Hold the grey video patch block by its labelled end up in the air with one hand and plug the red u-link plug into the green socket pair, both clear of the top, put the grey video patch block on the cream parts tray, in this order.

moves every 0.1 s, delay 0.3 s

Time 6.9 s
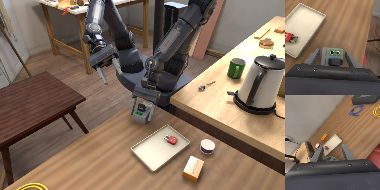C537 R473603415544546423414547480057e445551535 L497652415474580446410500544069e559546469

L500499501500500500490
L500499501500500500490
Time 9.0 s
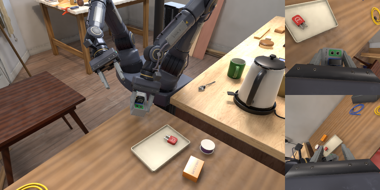C537 R475605411544548424415548481057e447552530 L496637410476586454408465482060e563545478

R501500500 L499493496507485509500
R501500499 L499493495507484509500
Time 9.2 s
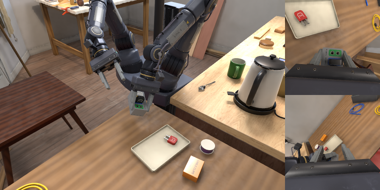C537 R475606410543548424414548482057e447552530 L496636409475587457413460470060e562545477

R501500499 L499494495508484509500
R501501499 L499494494508485509500
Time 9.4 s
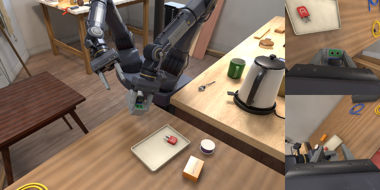C537 R475606410543548424414548482057e447552529 L496634408475587458420457459060e562545477

R502501500 L498494494507485509500
R502500500500501499500 L498493494507484510500
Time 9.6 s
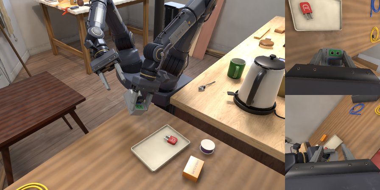C537 R475606409543548424414548482057e447553529 L496633406474588460428455447060e562545476

R502500500 L498494494507484509500
R501500499500500500500 L498494494507485509500
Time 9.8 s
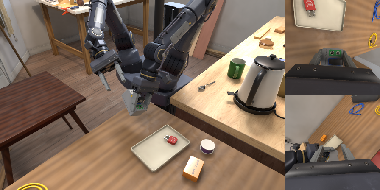C537 R476607409543548424414548482057e447553528 L495633404473588462437454438060e562545475

R501501499 L498494493507485509500
R501500499 L498493492507485510500
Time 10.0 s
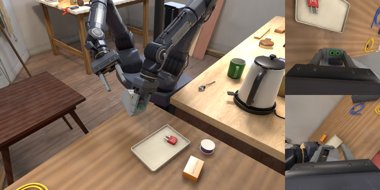C537 R476607409543548423415549483057e447553528 L495632403471588463448453429060e561545475

R501500500500500500500 L498493492507484510500
R501500499 L498494491507484509500
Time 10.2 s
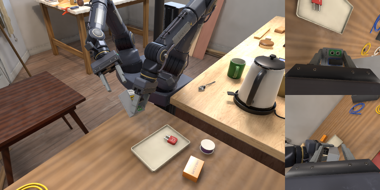C537 R476607408543548424415549482057e448553527 L494631401469588465462455419060e561545474

R501501499 L498494490507485509500
R502501499 L498493489507485509500
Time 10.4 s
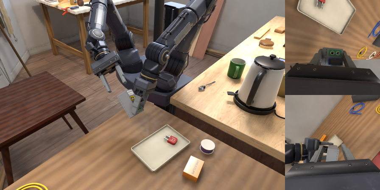C537 R476607408543548424415549482057e448553527 L494630399467588466471456415060e561545473

R502501499 L497493489507485509500
L498494493505490506500
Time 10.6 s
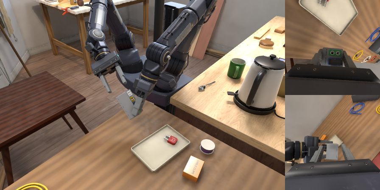C537 R477608407543548424415549482057e448554526 L494629397466588467483460410060e560545471

hold
hold
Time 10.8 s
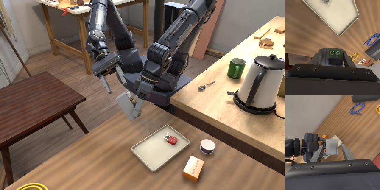C537 R477608407543548424415549482057e448554526 L493628394464588468496464407060e560546470

hold
hold
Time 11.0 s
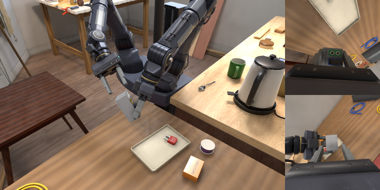C537 R477608406543548424415549482057e448554525 L493628393463587468500466406060e559546469

R506504493
R511509485500500499500
R515513480
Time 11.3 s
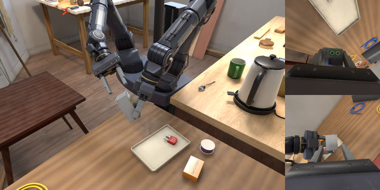C537 R477608406543548424415549482057e448554526 L493628394463587468499465406060e559546469

R513513481
R511510485
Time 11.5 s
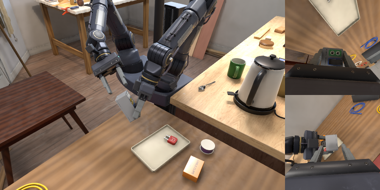C537 R479609404543548424415549482057e449556522 L493627394463587468499465406060e559546469

R508507489
R504503494
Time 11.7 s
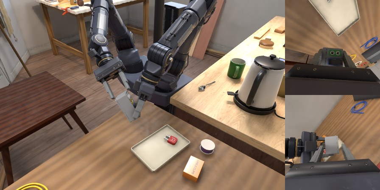C537 R481612400544548424415550482057e451558518 L493628393463587468499465406060e559546469

R502501498
hold
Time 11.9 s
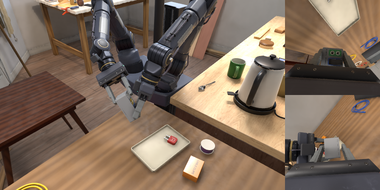C537 R484615396544548424415550482057e452560515 L493628393463587468499465406060e559546469

R500499502500500500460
R500499502500500500460
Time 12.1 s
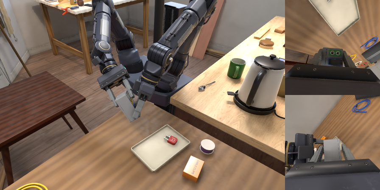C537 R484615395544548424415550482057e452561514 L493628393463587468499465406060e559546469

R500499502500500500460
hold
R500499502500500500460
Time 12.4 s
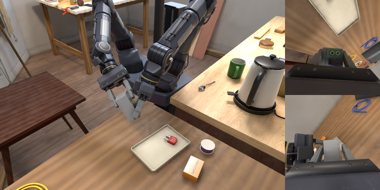C537 R484615395544548424415550483057e452561514 L493628394463587468499465406060e559546469

R500499502500500500490
R500499502500500500490
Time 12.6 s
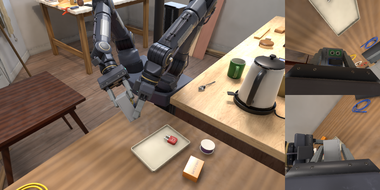C537 R484615395544548424415550483045e452560514 L493628394463587468499465406060e559546469

R500499502500500500490
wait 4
L500499501499500500514
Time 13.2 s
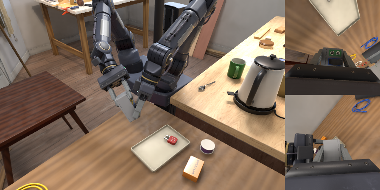C537 R484615395544548424415550483045e452560514 L493628394463587468499466406060e559546469

hold
hold
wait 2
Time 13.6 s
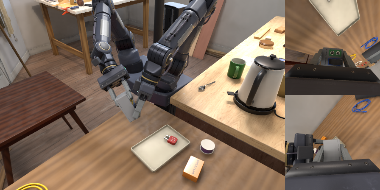C537 R484615395544548424415550482045e452561514 L493628393463587468499465406060e559546469

R500497501
L505493504
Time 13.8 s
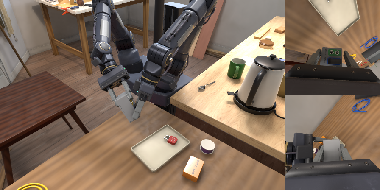C537 R484616395544549424415550483045e452560514 L493627393463587468499465406074e559546469

L513483508
L522477509502502501500
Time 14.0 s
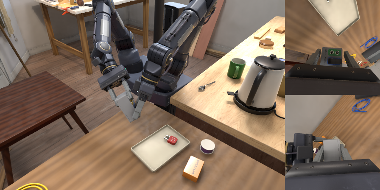C537 R484616395544549424415550483045e452560514 L493627393463587468499465406074e559546469

L526480508505506502500
L529489502507510503500
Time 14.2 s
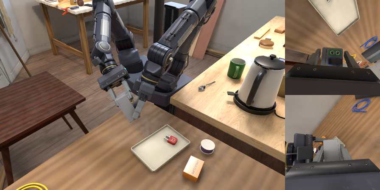C537 R484615395544549424415550483045e452560514 L495625394463587467499465406074e560545472

L529500496509514503500
L532509491510515504476
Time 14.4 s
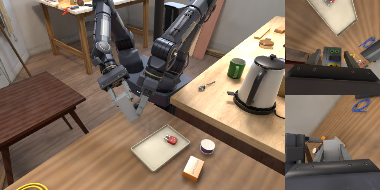C537 R484615395544548424415550483045e452560514 L499621396462587470498466406074e562545477

L533514489510516504500
L534518488510516504500
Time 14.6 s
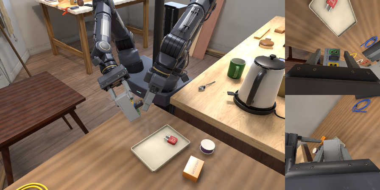C537 R484615395544548424415550483045e452560514 L506620395457588480488473404074e561545476

L533520488510516504500
L532524488510515504500
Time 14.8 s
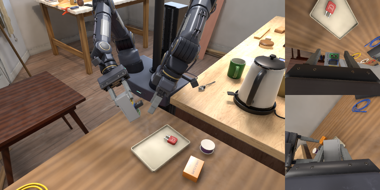C537 R484615395543549424415550483045e452560514 L511622393454588489481478404074e559546469

L530526489510515504500e503525452
L526529491510515503500
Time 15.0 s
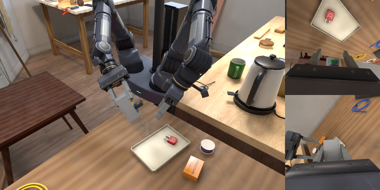C537 R484615395543548424415550483045e452560514 L518626390450587501471484406054e558548461

L523533493509515503500
L514532497508512503500
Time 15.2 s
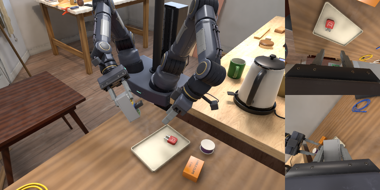C537 R484615395544549424415550483045e452560514 L526632387448584515459491409050e558553451

L506528501505508502500
L501519503502504501500
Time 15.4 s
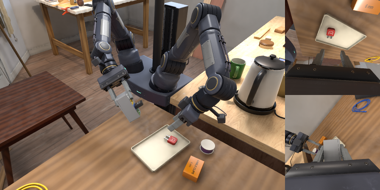C537 R484615395543549424415550483045e452560514 L530637385449582524452495413050e559559442

L500508503501502500500
hold
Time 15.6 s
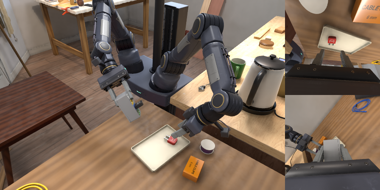C537 R484615395543549424415550483045e452560514 L532644385449580533445499417050e559564436

L500499501
hold
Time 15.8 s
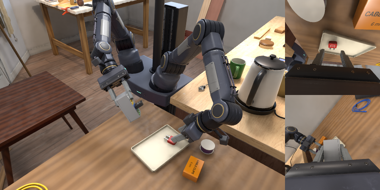C537 R484615395544549424415550483045e452560514 L532648385449579535443499418050e559565435

L497504503
L493513506500499500500
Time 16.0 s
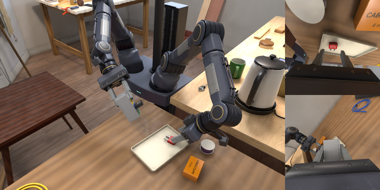C537 R484615395544549424415550483045e452560514 L532648385450579536442500418050e559565435

L490519507
L492518507
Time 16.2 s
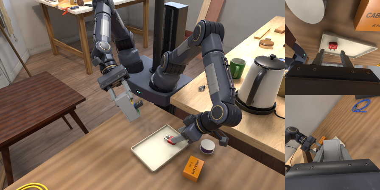C537 R484615395544549424415550483045e452560514 L532648385450579535442500418050e559566435

L495512505
hold
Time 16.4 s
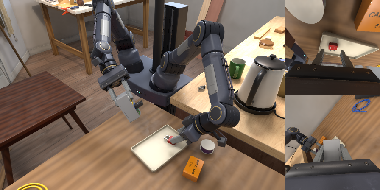C537 R484615395544549424415550483045e452560514 L530652387449579535443500418050e559566434

hold
hold
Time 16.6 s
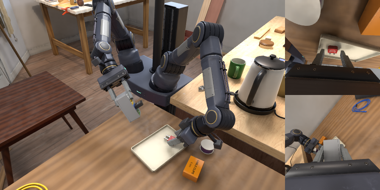C537 R484615395544549424415550483045e452560514 L529655387449579535443500418050e559567433

L500499501499500500460
L500499501499500500460
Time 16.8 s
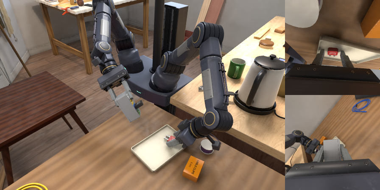C537 R484615395544549424415550483045e452560514 L529656387449579535443500418050e559567433

L500499501500500500460
hold
L500499501500500500460
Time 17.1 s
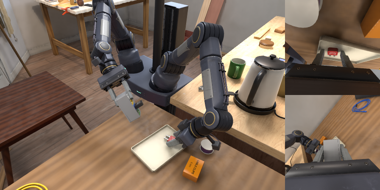C537 R484615395544549424415550483045e452560514 L529656387449579535443500418050e559567433

L500499502499500500468
hold
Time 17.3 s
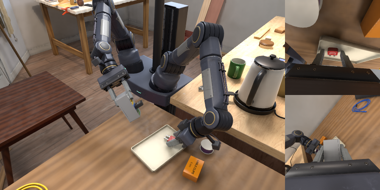C537 R484615395544549424415550483045e452560514 L529656387449579535443500418036e559567433

hold
L500499501
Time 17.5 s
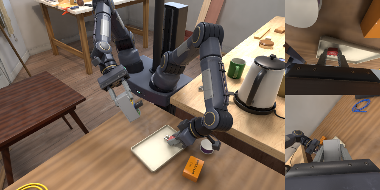C537 R484615395544549424415550483045e452560514 L529656387449579535443500418031e559567433

hold
hold
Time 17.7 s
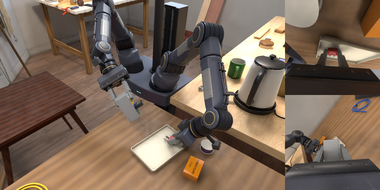C537 R484615395544549424415550483045e452560514 L529656387449579535443500418031e559566433

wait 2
R500499502500498497500 L499489502497502501500
R499500501502497494500 L498479502492506501500
R498500501502497492500 L497474502488509502500
R499499502502497492500 L497477503486511503500
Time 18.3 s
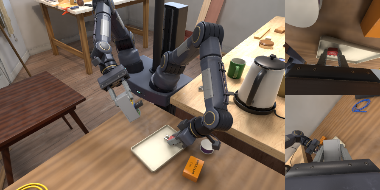C537 R484615395544548424415550483045e452561514 L529656387449579535443500418031e559566434

R500500502502498493500 L497480503486512503500
R500500502502498493500 L497480503484512503500
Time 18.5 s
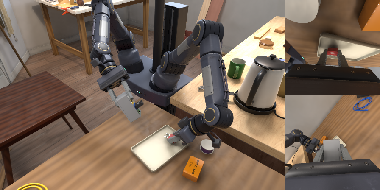C537 R484616395548548426418554482045e450562513 L528651388450581531439493421031e559562438

R500499501502497493500 L495481503485512503500
R499499501502497493500 L495481504484512503500
